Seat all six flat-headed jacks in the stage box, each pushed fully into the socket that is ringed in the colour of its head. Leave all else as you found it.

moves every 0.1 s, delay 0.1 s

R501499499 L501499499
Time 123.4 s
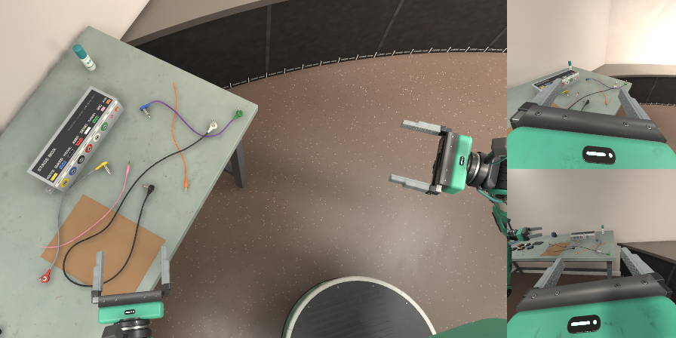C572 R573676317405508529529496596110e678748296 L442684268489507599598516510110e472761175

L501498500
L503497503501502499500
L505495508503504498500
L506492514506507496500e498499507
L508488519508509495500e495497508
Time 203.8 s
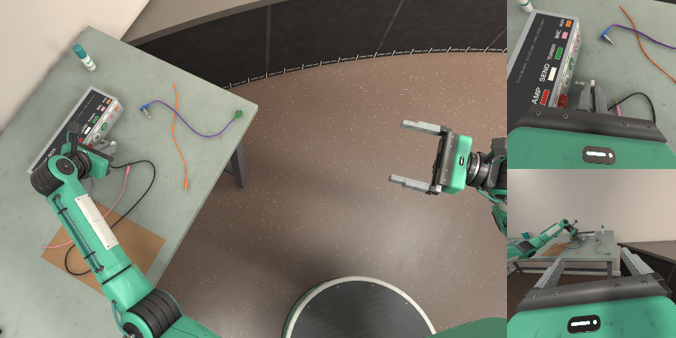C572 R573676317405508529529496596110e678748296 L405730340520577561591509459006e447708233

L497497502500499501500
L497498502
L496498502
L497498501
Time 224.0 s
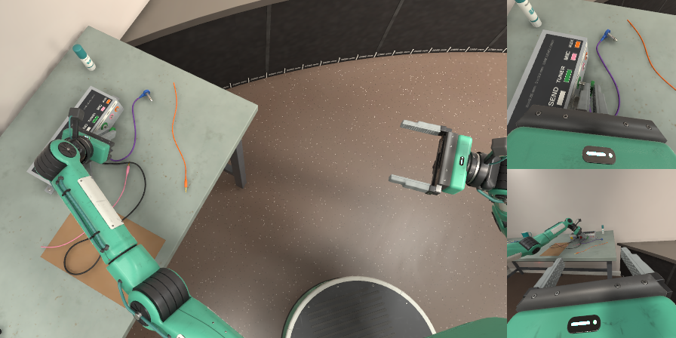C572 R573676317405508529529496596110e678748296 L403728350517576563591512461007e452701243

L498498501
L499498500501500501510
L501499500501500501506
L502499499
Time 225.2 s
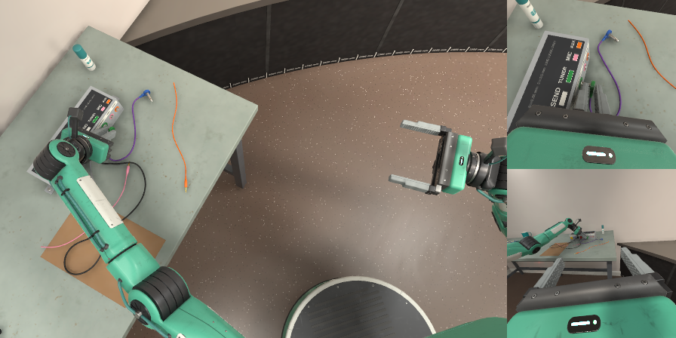C572 R573676317405508529529496596110e678748296 L403728351516575564591513461013e452701244

L503498499
hold
hold
hold
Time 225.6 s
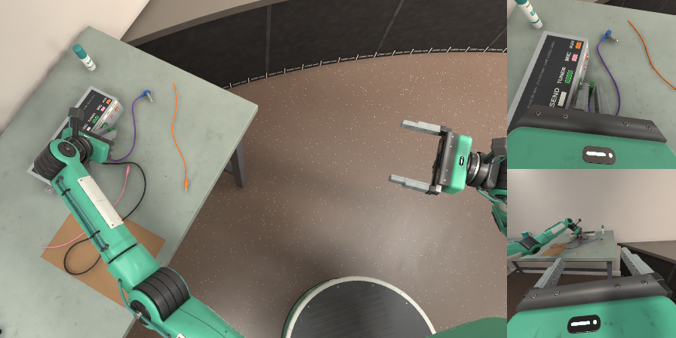C572 R573676317405508529529496596110e678748296 L403728351516575564591513461013e452701244

L501496497
L501494496
L502492494500499501500
L504493494501497502487
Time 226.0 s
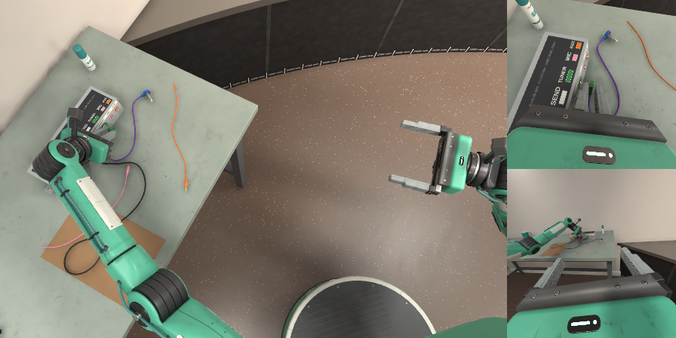C572 R573676317405508529529496596110e678748296 L403727350516575564591513461013e452701243

L509496494502496504500
L514500495503494506500
L513504499504494506500
L509506503504495506500
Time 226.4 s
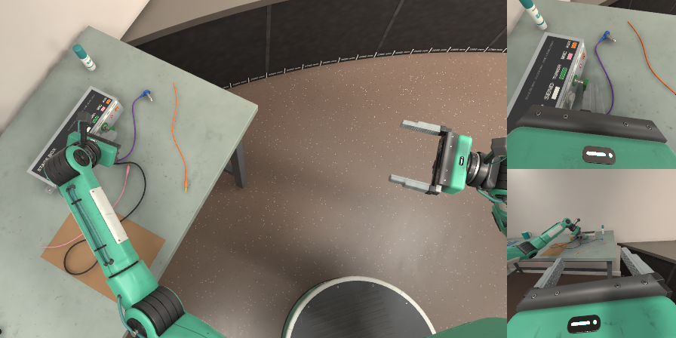C572 R573676317405508529529496596110e678748296 L407727348506574567593520468000e448709234

L505506505503496504500
L503504504502497503500
hold
L502499500
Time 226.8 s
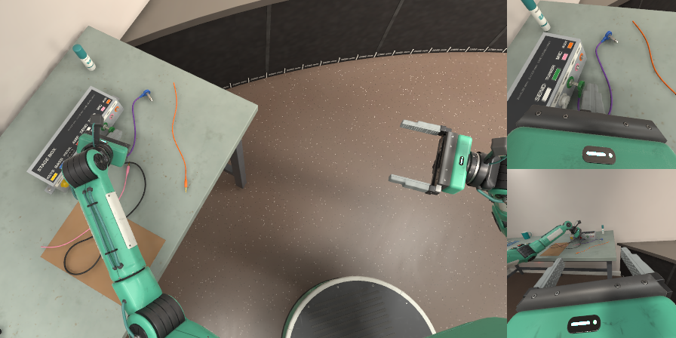C572 R573676317405508529529496596110e678748296 L409730350499572570593527474000e448714230

hold
hold
hold
hold
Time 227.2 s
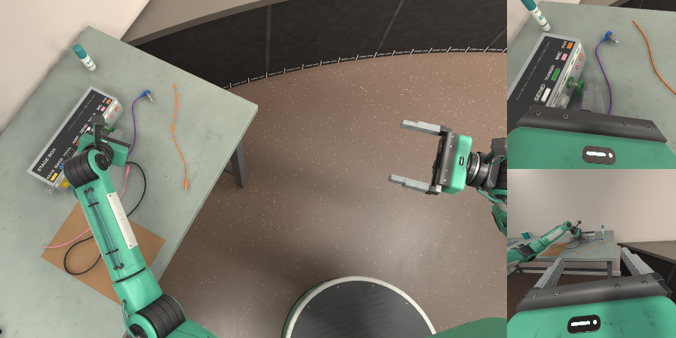C572 R573676317405508529529496596110e678748296 L409730350499572570593527474000e448715230

hold
L500499500
hold
hold
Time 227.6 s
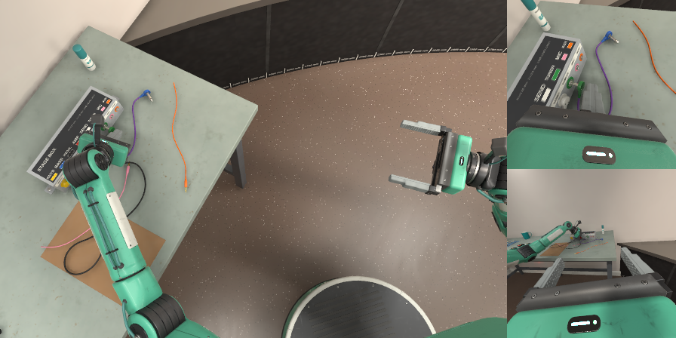C572 R573676317405508529529496596110e678748296 L409730350499572570593527474000e448715231

L501498499
hold
hold
hold
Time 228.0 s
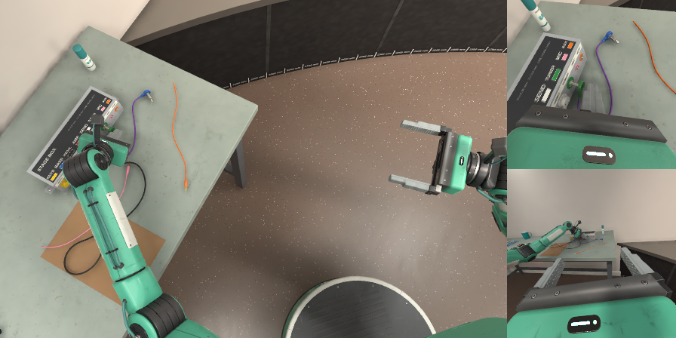C572 R573676317405508529529496596110e678748296 L409730350499572570593527474000e448714231

hold
hold
hold
hold
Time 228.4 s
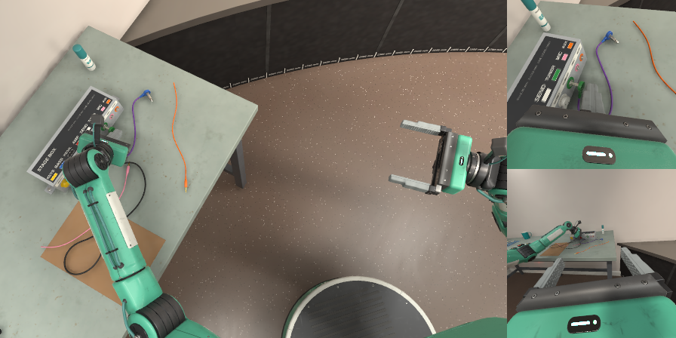C572 R573676317405508529529496596110e678748296 L409730350499572570593527474000e448714231

hold
hold
hold
hold
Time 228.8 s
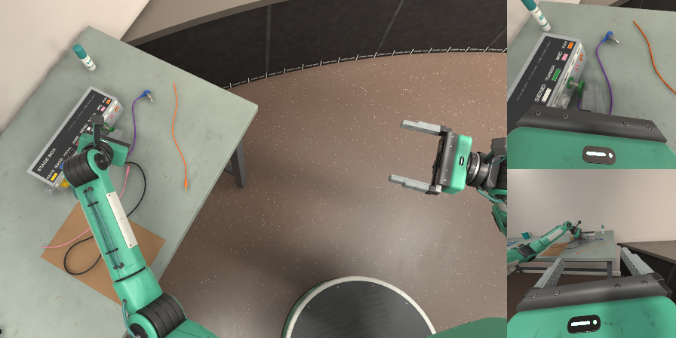C572 R573676317405508529529496596110e678748296 L408730350499572570593527474000e448714231

hold
hold
hold
hold
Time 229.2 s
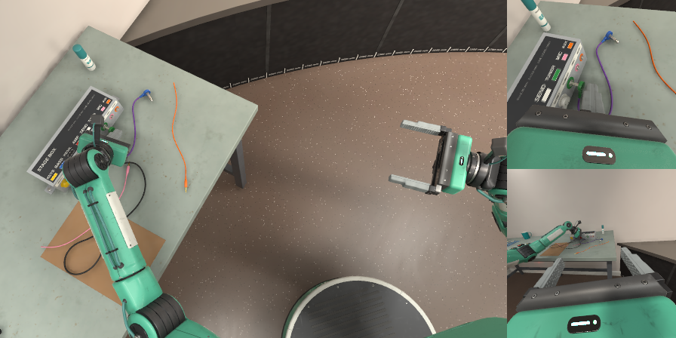C572 R573676317405508529529496596110e678748296 L408730350499572570593527474000e448714231

hold
hold
hold
hold
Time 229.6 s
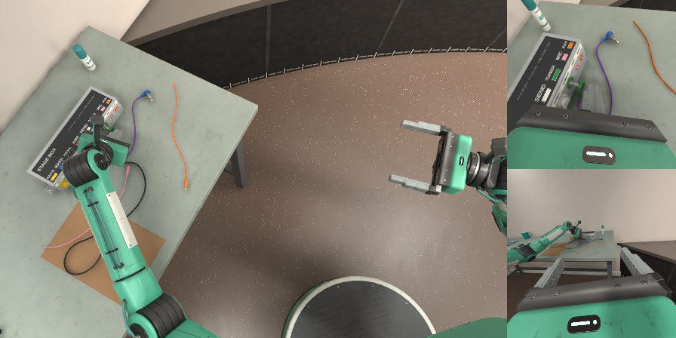C572 R573676317405508529529496596110e678748296 L408730350499572570593527474000e448714231

hold
hold
hold
hold
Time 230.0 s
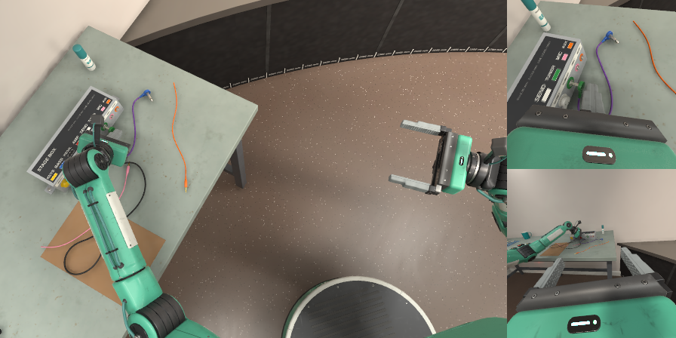C572 R573676317405508529529496596110e678748296 L408730350499572570593527474000e448714231

hold
hold
hold
hold
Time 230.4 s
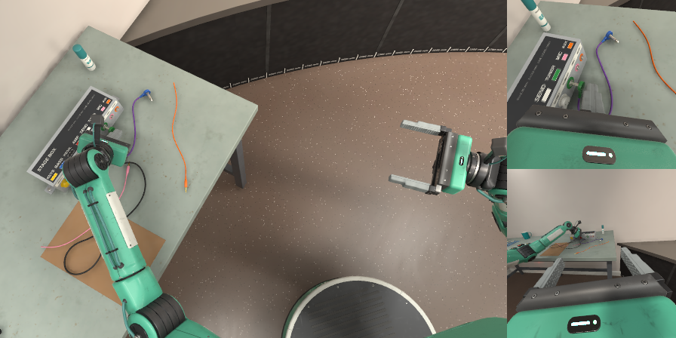C572 R573676317405508529529496596110e678748296 L409730350499572570593527474000e448714231

hold
hold
hold
hold
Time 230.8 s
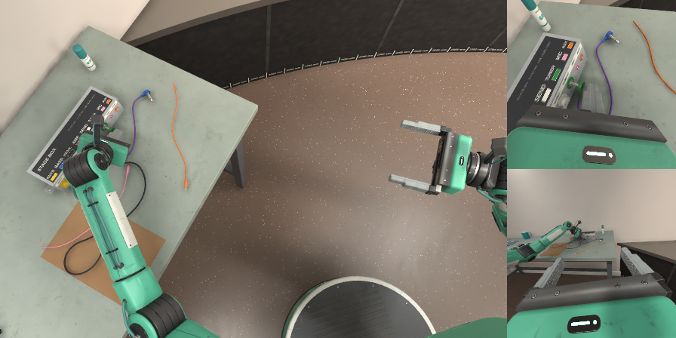C572 R573676317405508529529496596110e678748296 L409730350499572570593527474000e448714231

hold
hold
hold
hold
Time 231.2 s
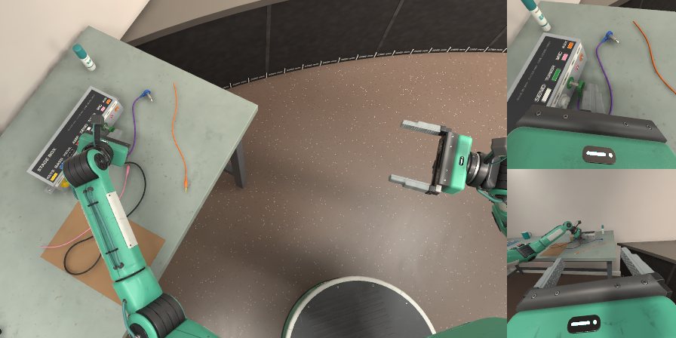C572 R573676317405508529529496596110e678748296 L409730350499572570593527474000e448714231

hold
hold
hold
hold
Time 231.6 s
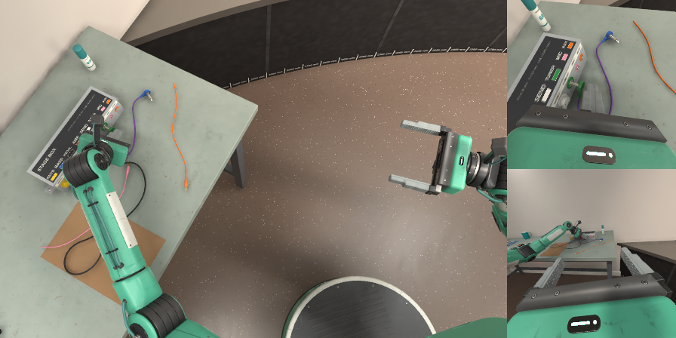C572 R573676317405508529529496596110e678748296 L408730350499572570593527474000e448714231

hold
hold
hold
hold
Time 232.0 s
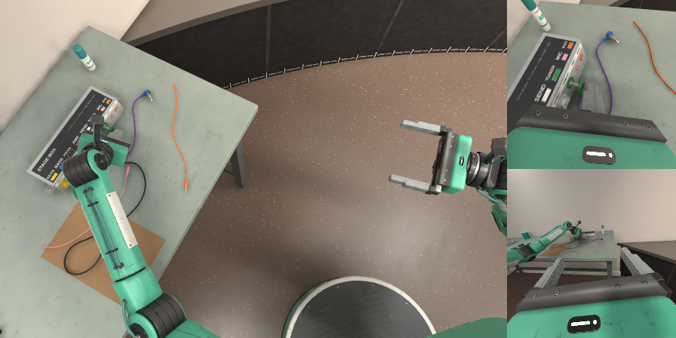C572 R573676317405508529529496596110e678748296 L408730350499572570593527474000e448714231

hold
hold
hold
hold
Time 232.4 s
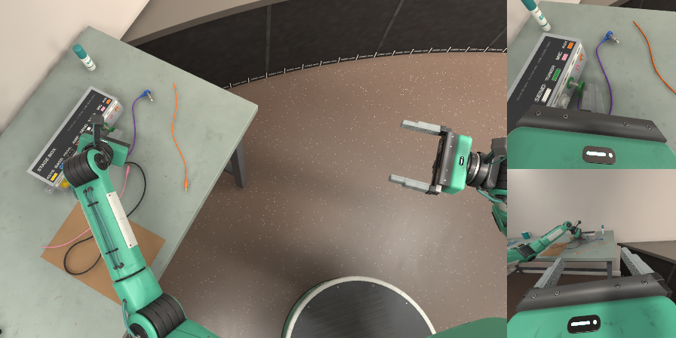C572 R573676317405508529529496596110e678748296 L409730350499572570593527474000e448714231

hold
hold
hold
hold
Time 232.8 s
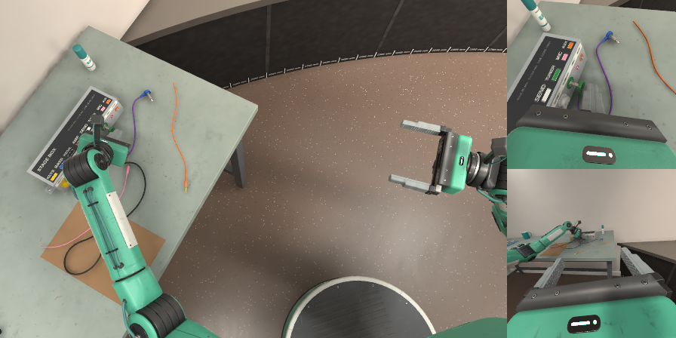C572 R573676317405508529529496596110e678748296 L409730350499572570593527474000e448714231

hold
hold
hold
hold
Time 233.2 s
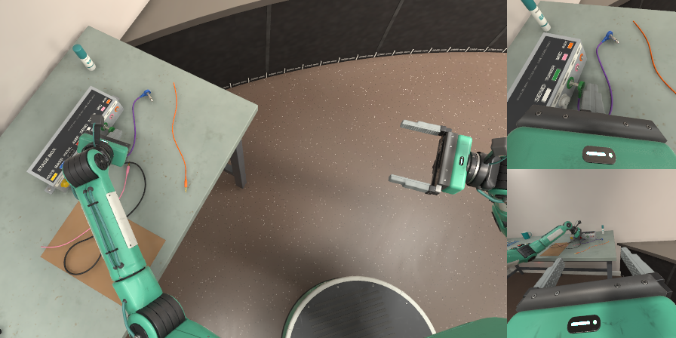C572 R573676317405508529529496596110e678748296 L408730350499572570593527474000e448714231

hold
hold
hold
hold
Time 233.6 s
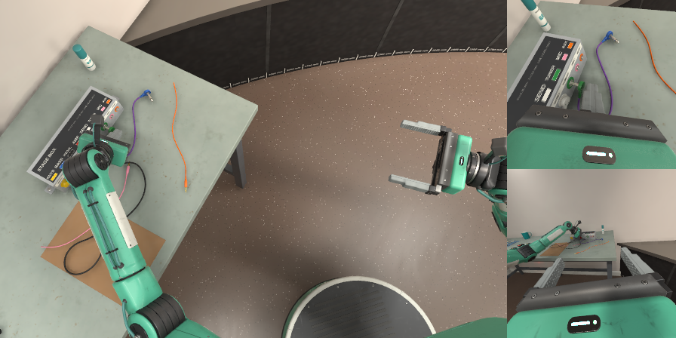C572 R573676317405508529529496596110e678748296 L409730350499572570593527474000e448714231

hold
hold
hold
hold
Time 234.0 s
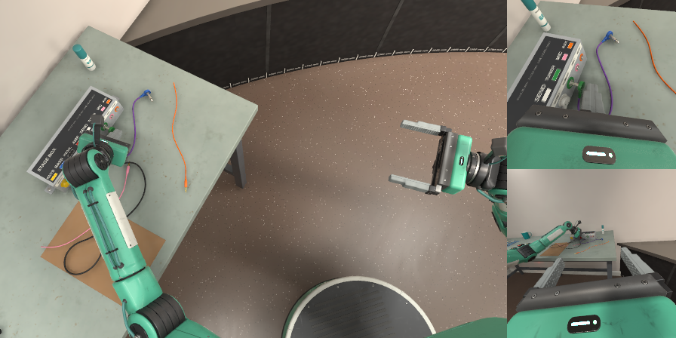C572 R573676317405508529529496596110e678748296 L408730350499572570593527474000e448714231

hold
hold
hold
hold
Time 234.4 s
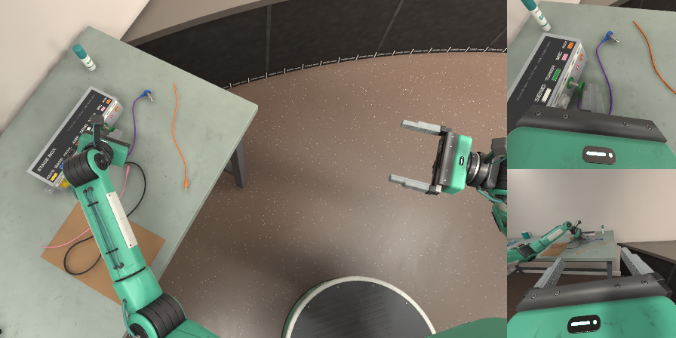C572 R573676317405508529529496596110e678748296 L408730350499572570593527474000e448714231

hold
hold
hold
hold
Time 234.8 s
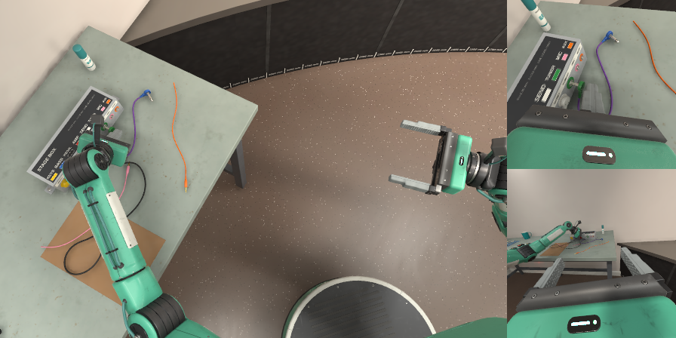C572 R573676317405508529529496596110e678748296 L408730350499572570593527474000e448714231

hold
hold
hold
hold
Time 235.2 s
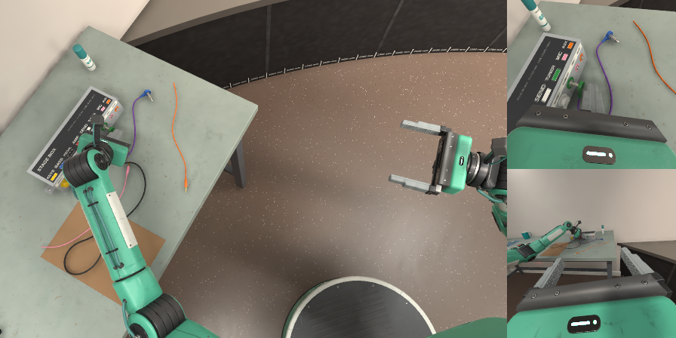C572 R573676317405508529529496596110e678748296 L409730350499572570593527474000e448714231

hold
hold
hold
hold
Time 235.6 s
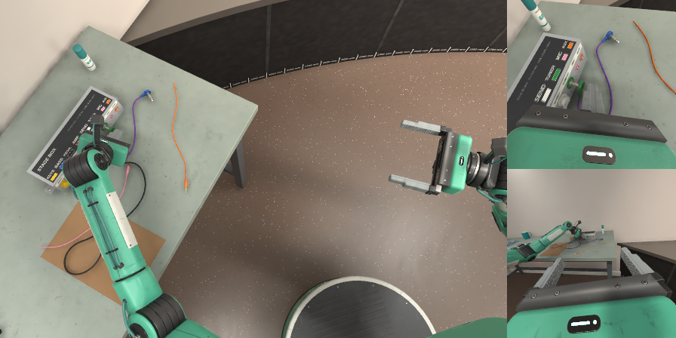C572 R573676317405508529529496596110e678748296 L409730350499572570593527474000e448714231

hold
hold
hold
hold
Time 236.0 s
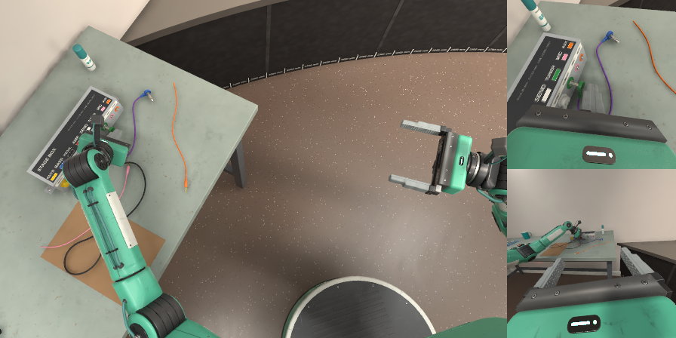C572 R573676317405508529529496596110e678748296 L409730350499572570593527474000e448714231

hold
hold
hold
hold
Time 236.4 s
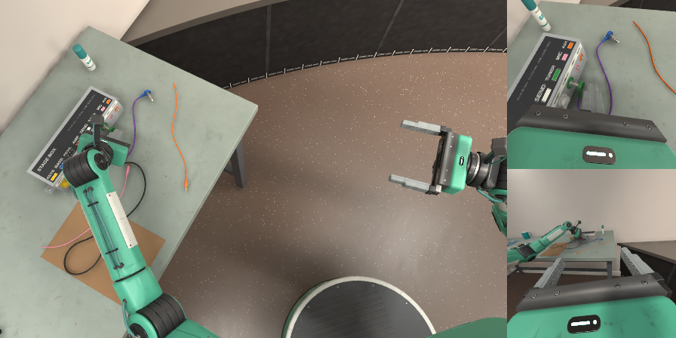C572 R573676317405508529529496596110e678748296 L409730350499572570593527474000e448714231

hold
hold
hold
hold
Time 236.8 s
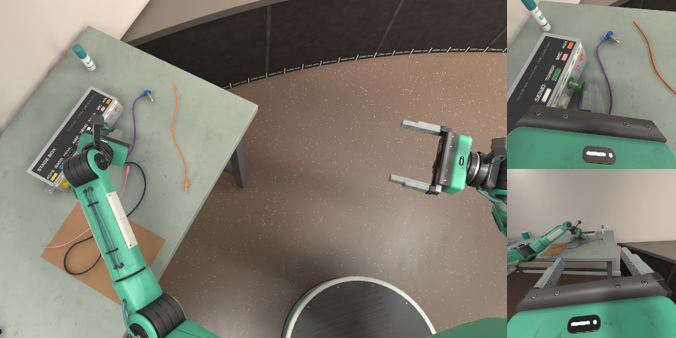C572 R573676317405508529529496596110e678748296 L409730350499572570593527474000e448714231

hold
hold
hold
hold
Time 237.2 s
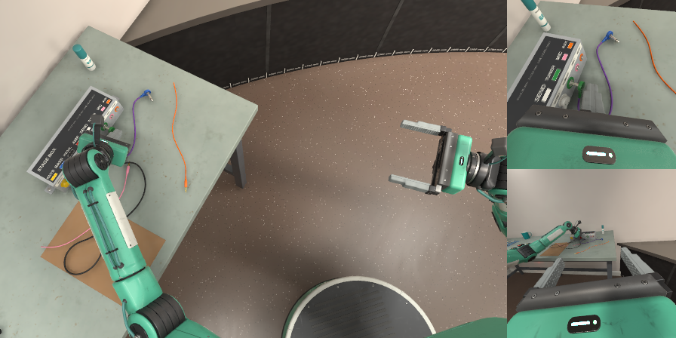C572 R573676317405508529529496596110e678748296 L408730350499572570593527474000e448714231

hold
hold
hold
hold
